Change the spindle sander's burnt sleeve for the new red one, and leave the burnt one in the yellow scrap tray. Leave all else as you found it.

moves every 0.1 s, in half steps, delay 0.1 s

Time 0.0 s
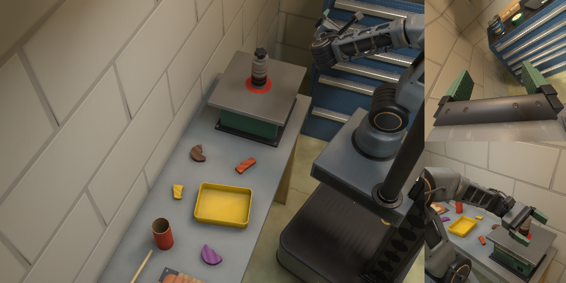C552 R598724545540520590581539456094e649676474

hold
R500500500500502504500
R498502500501506512497
R492504500502512528500
R488508501503520544494
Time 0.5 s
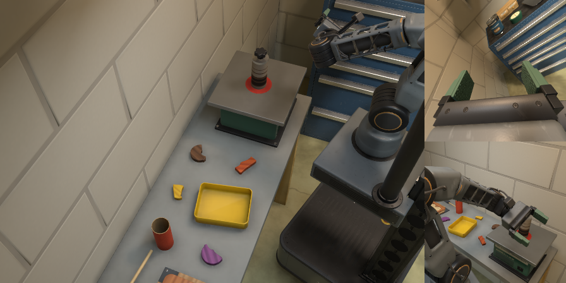C552 R598724545541522588576544453094e649676474

R482508499505530560500
R474508500508538572500
R468508498511544578500
R464504494511548578495
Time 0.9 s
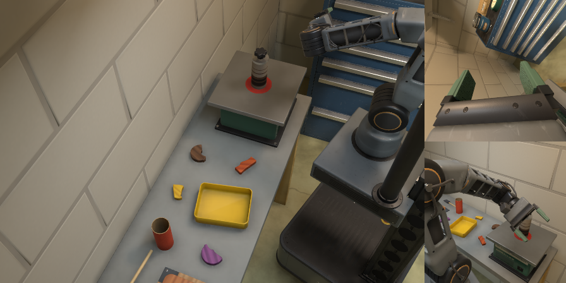C552 R593726545547539579533575443088e643675476

R459502492512552575500
R457502492512556573497
R455500493510560572500
R453500493510562568497
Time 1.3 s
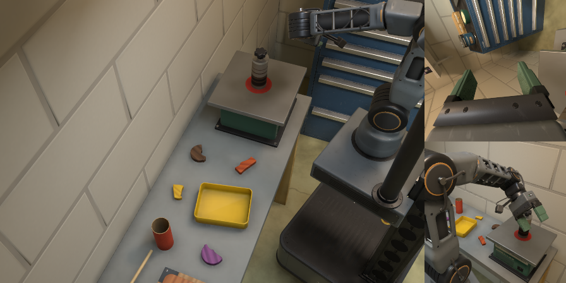C552 R584727543548561563464579451080e636673479

R451500491512564563500
R449500491510568562497
R447502491507572560500
R445502491507574558497
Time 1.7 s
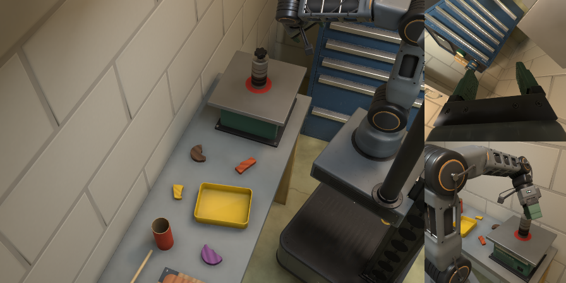C552 R573727541542579545415551490074e628673482

R443504491505576554500
R443504491501578550497
R439508492499580546500
R437510492497582544497
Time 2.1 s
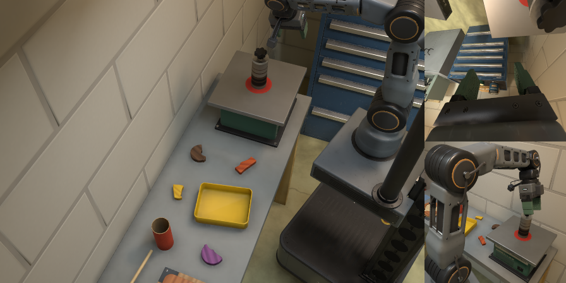C552 R560727539529592526412515545068e621674486

R435512492494584540500
R435516492492584539500
R440518493490576533500
R452516497487564525497
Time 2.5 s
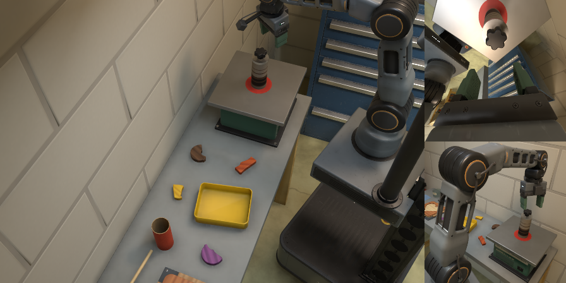C552 R546731537511599509455497589065e614675490

R464514498489548519500
R476510499495530512500
R488506499496516506500
hold
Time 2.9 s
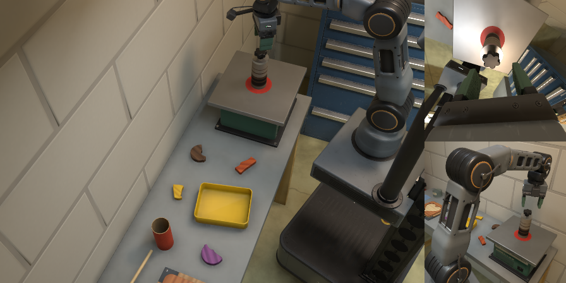C552 R539733537501600500486500599062e611677493

hold
hold
R500506496500500500497
R498516494500500500492
